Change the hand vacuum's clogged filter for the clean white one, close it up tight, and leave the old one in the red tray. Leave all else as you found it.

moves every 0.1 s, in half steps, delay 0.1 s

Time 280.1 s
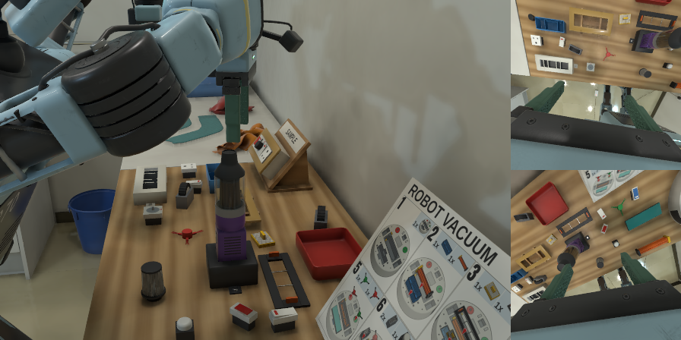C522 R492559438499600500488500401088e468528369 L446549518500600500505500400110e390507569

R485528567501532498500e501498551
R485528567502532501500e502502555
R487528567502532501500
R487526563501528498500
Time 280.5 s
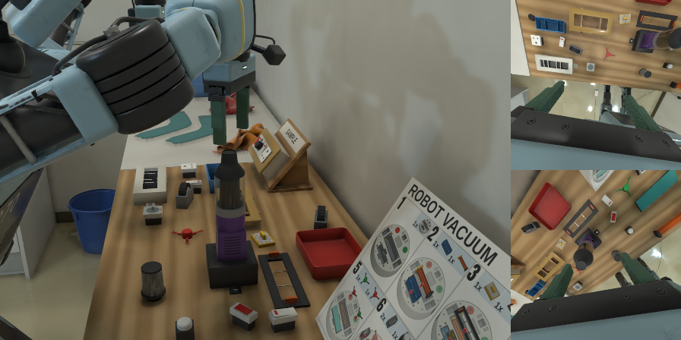C522 R489566455499600500461500408088e467526381 L446549518500600500505500400110e390508569

R489520549501522498500
R494514534500516500500
R497508516500508500500
hold
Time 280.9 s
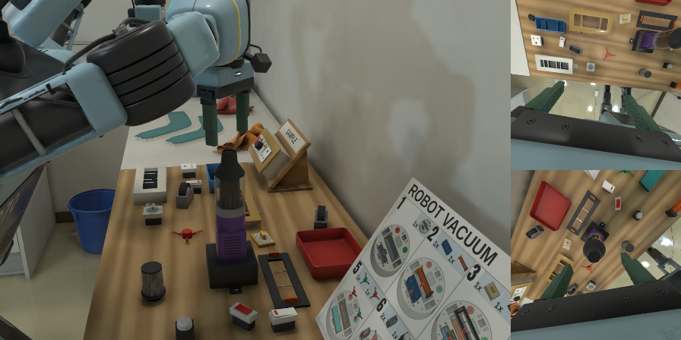C522 R487570464500600499447499415088e467527391 L446549518500600500505500400110e390508569

hold
hold
R502518501
R503542503
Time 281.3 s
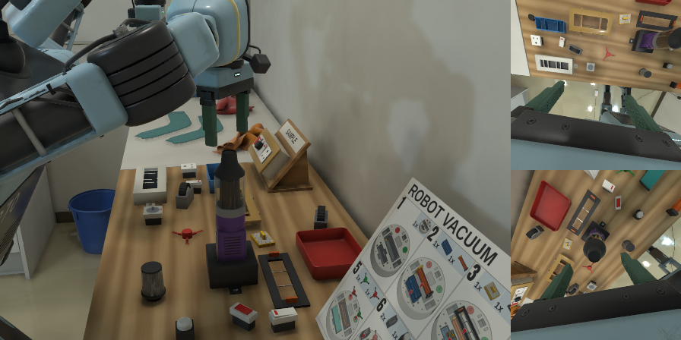C522 R487571465500600500447500415088e467527392 L446549518500600500505500400110e390508569

R503564503
R501574503500500500494
R500572500
R500560500
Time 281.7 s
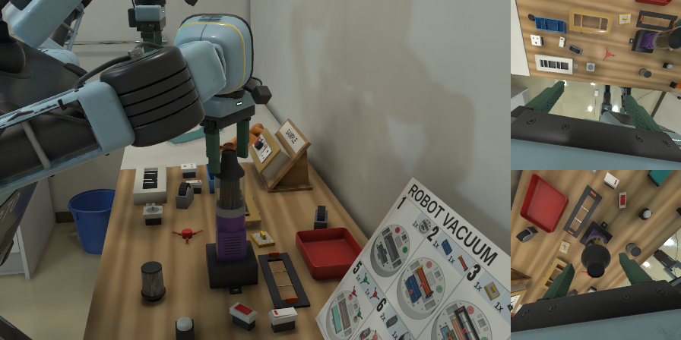C522 R488585465500600499447499415082e469534391 L446549518500600500505500400110e390508569

R500546500
R500534500502500501460
R498522499502500501460
R500508500500500500460
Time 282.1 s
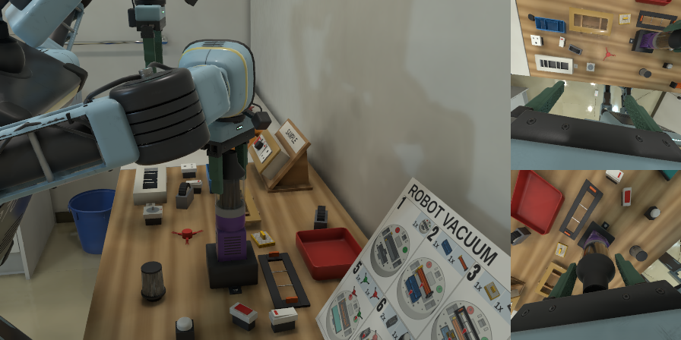C522 R487595465499600500447500415061e471539390 L446549518500600500505500400110e390508569

R500502500500500500460
R500502500500500500490
R500502500500500500490
R500502500500500500490
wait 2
R500502500498460499500e498496499 L484512518500500500460
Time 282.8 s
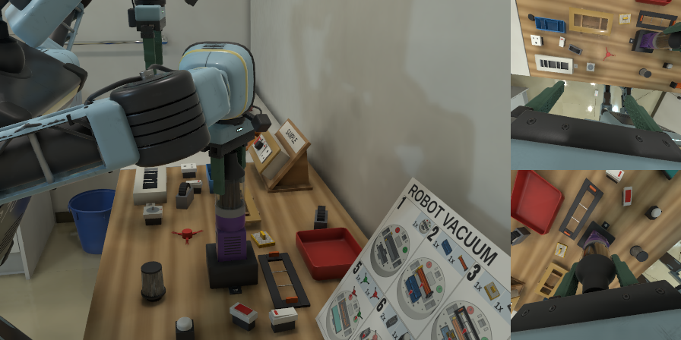C522 R487595465500600500447500415057e471540390 L446549518500600500505500400110e390508569

R500502500498422499500 L467526540500498500500
R500502500498410499500 L452538558
R500502500498412499500 L447544563500498500500
R500502500498434499500 L457534549
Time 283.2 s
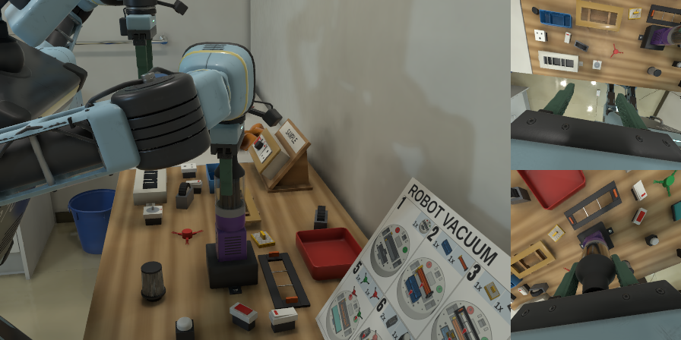C522 R487595465499600500498500400057e472541390 L438555528500600500506500400070e384518576

R500502500498456499500 L473522533502498501500
R500502500500466500500 L480516525
R500502500500470500500 L480516523
R500502500499470497500 L480516523e498552514
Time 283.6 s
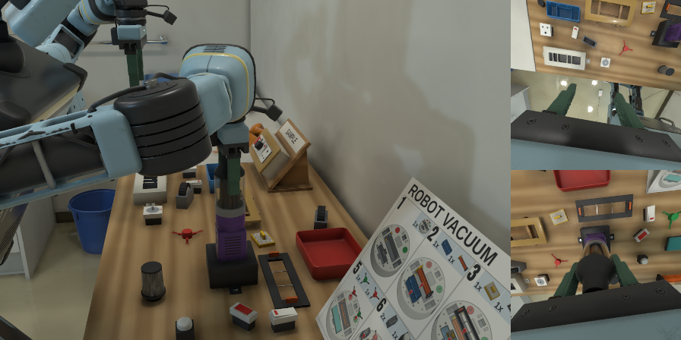C522 R487595465499600500531501405057e472542390 L432561535501600500507500400070e382536584

R500502500499470497500 L480516523499498502500e489542509
R500502500500474500500 L483512520e479528506
R500502500500480500500 L486510517e475512500
R500502500498482499500 L487510515502500501500e468506501
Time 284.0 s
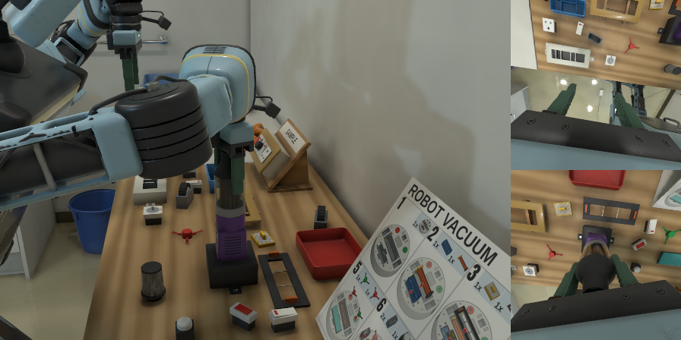C522 R487595465499600500550501413057e472543390 L428564539500600499508499400070e380546586

R500502500498482499500 L487510515e469504499
R500502500498482499500 L487510515e469506499
R500502500500482500500 L488510513e464498495
R500502500500482500500 L489510513500498500500
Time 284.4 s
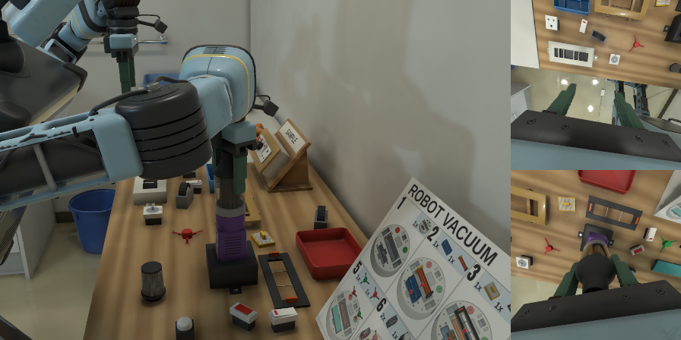C522 R487595465499600500560501420057e472543390 L425566542500600500508500400070e373547586

R500502500499482497500 L489510513
R500502500498482499500 L487510515
R500502500498482499500 L487510515
R500502500499462497500 L480522531500498500500
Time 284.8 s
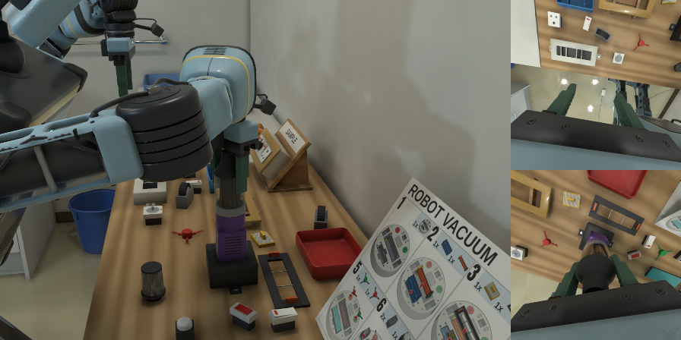C522 R487595465499600500570501429057e473544390 L423568545500600500509500400070e363544584

R500502500499434497514 L466542554
R500502500498440499511 L488550551500496500500
R499502502498470499500 L537546528500494500500
R504500501 L580534500502494501500
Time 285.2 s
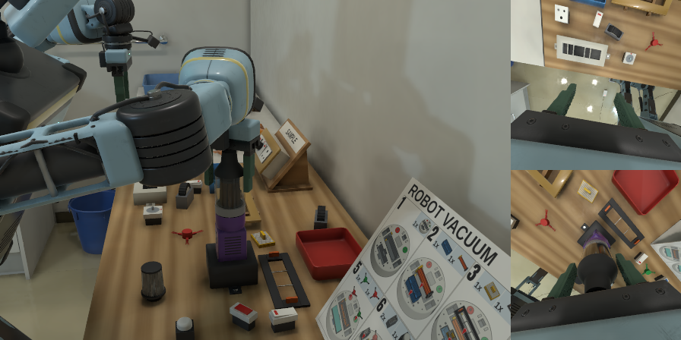C522 R487595465499600500592501461068e473546390 L419577555500600500511500401070e349544578

L596516476
L595504465501498498500
L587500462
R500500500500506500500 L575500467500498500500
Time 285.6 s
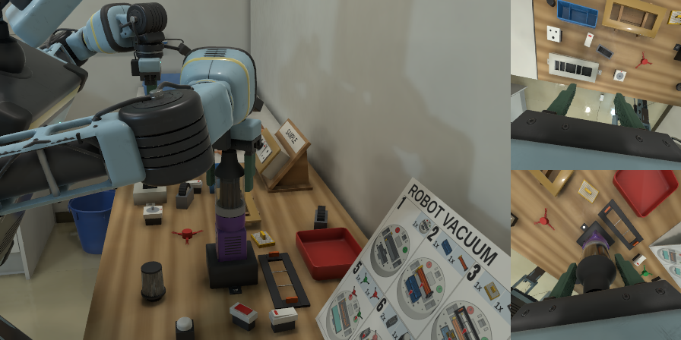C522 R488595465500600500593500462068e473545390 L437580551500600500514500401070e373550586

R500500500502518501500 L555500478500498500500
R500500500502528501500 L538500485
R498498499500532500500e502500501 L529498486e530488497
R498500499500532500500e496488501 L529498486501498498500e528486496
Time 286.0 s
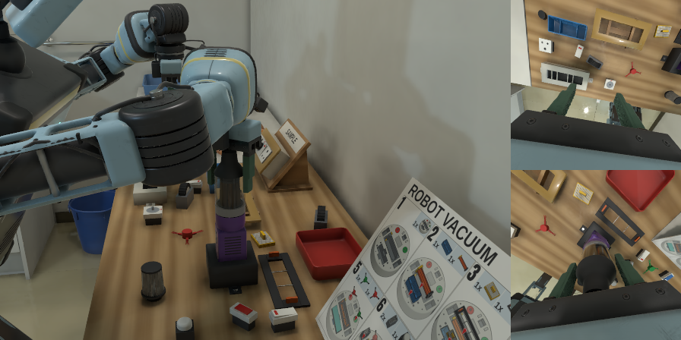C522 R488595465500600500586501448068e473545390 L451580545500600500515500401070e396561587

R500502500500532500500 L529500488e532494493
R502502501500536500500 L531502487e536500492
R502498501501560498500 L556500476e562496484
R500500500500586500500 L584500466498498499500e586490473
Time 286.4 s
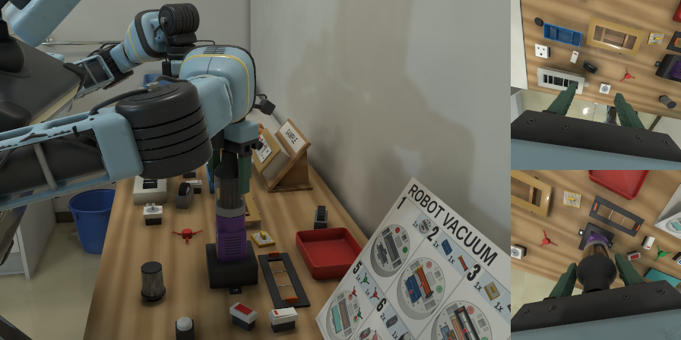C522 R488595465500600500567500426068e472543390 L459580542500600500516500401070e403560586

R500500500502598501500 L597498459e585480470
R500500500502602501500 L594498460500498500500e578468466
R498500499500604500500 L575498469e560468469
R500498500500604500500 L551498476501498498500e538474478
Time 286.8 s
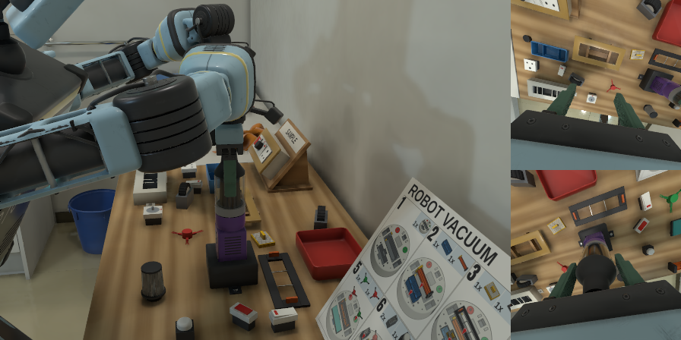C522 R488595465500600500508500400068e472541390 L477580534499600500517500401070e422555579

R500500500502602501500 L527502488e518486489
R500500500501602498500 Le505496497
R500500500500604500500
R498500499502602501500
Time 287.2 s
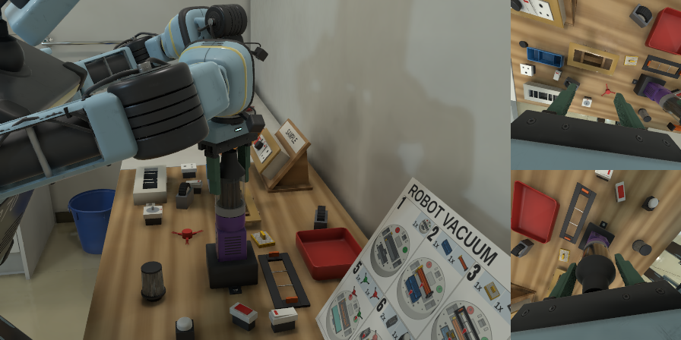C522 R488595465500600500427500431068e471538390 L484580531500600500518500402070e427552576

R500500500502602501500
R500500500500602500500
R500500500500602500500
R500500500500602500500e491478501
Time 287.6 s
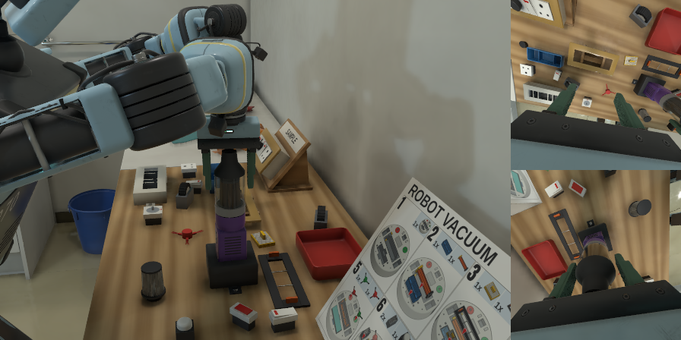C522 R488595465500600500400500503068e470535390 L484580531500600500518500402070e427552576

R500500500500604500500
R500500500501604498500 L500498500
R500500500501602498500
R501500498500602500500
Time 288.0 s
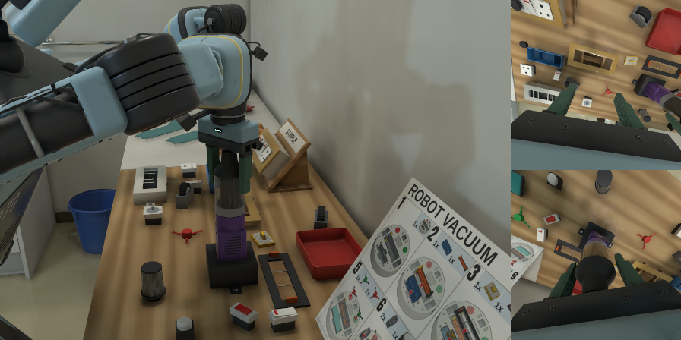C522 R487595465500600500425500567068e468530391 L484580531500600500518500402070e427552576

R500500500502604501500e487474507
R500500500502604501500
R500498500500602500500
R500500500500602500500
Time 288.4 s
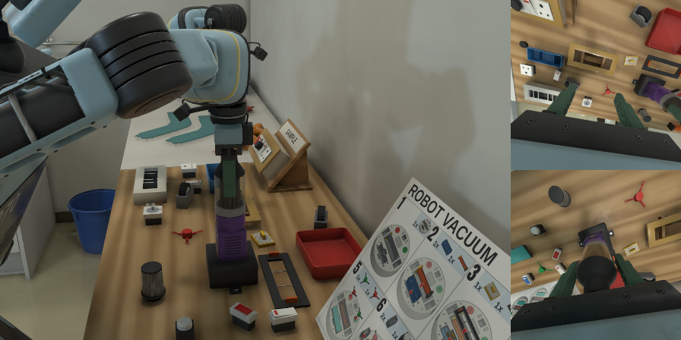C522 R487595465500600500505500600068e466525392 L484580531500600500518500402070e427552576

R500502500500602500500
R500500500500598500500
R500498500500564500500
R500500500
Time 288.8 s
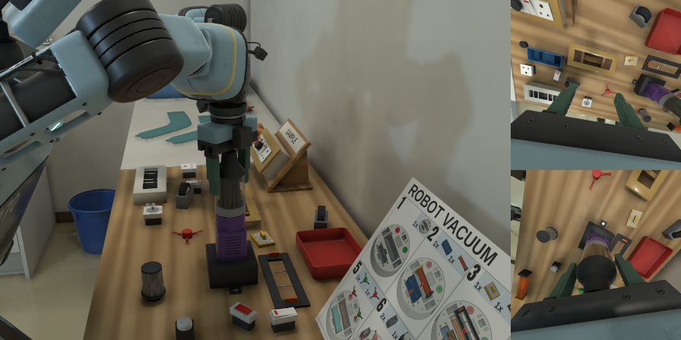C522 R487595465500600500566500575068e463521395 L484580531500600500518500402070e427552576

hold
R501500498500500500460
R500500500500500500460
R500500500500500500460
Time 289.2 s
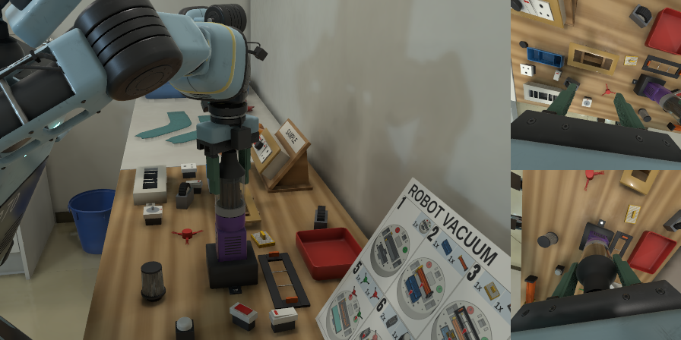C522 R487595465500600500574500568061e463520395 L484580531500600500518500402070e427552576

R500500500500498500490
R500500500500494500490
R500500500500460500490
R500498500500420500500e509512492
